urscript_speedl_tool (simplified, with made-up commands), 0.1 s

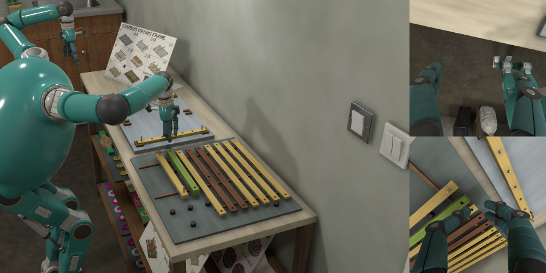R -128 865 1578, 8 99 13, 19 -14 97, 24, tips 0 -21 145, 12 20 146, -12 20 146. L -631 767 2163, 0 100 0, 51 0 -86, 126, tips 0 75 145, 12 -74 147, -12 -74 147. Base. Camera 958, 0 48 88, 100 0 0

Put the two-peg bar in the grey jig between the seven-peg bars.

right: speedl(in_tool([-0.045, -0.133, -0.019, -0.13, -0.11, 0.68]), a=5)
right: rq_move(206)
right: set_thumb([0.000, 0.000, 0.000])
right: set_index([0.000, 0.000, 0.000])
right: set_middle([0.000, 0.000, 0.000])
left: speedl(in_tool([0.000, 0.000, 0.000, 0.00, 0.00, 0.00]), a=5)
left: rq_move(0)
left: set_thumb([0.000, 0.000, 0.000])
left: set_index([0.000, 0.000, 0.000])
left: set_middle([0.000, 0.000, 0.000])
set_base([0.000, 0.000, 0.00])
